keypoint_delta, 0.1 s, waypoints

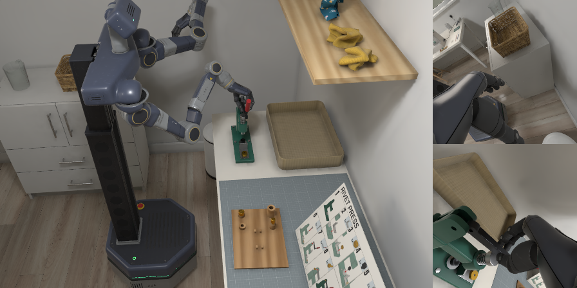R 92 1136 1553, 11 94 -32, 99 -8 10, 7, tips 14 36 124, 24 57 126, 7 58 125, -10 42 56, -22 41 51. L -212 1072 2180, 5 99 13, 97 -7 22, 96, tips 15 12 123, 21 -106 124, 4 -106 125, -13 -107 122, -28 -104 102. Base. Camera 1359, -2 65 76, 100 3 0

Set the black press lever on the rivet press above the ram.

R496499504502499499489500495t502517494i498490497m499492496r500499501l501499501 L500500499500499500500499501
